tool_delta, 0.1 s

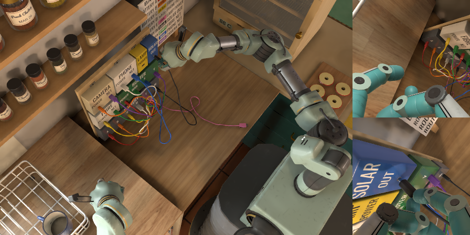R -31 1046 768, -50 78 37, 63 62 -47, 16, tips 0 27 100, 7 8 145, -7 7 146. L -197 1035 289, -27 77 58, -34 -64 69, 29, tips 0 -29 102, 17 -9 146, -17 -9 146. Base. Camera 1333, 2 89 45, 100 -2 0

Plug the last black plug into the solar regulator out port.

R500488504501500500487t500500500i492495495m509496495 L500500500500500500501t500500500i500501500m500500500 B500500500
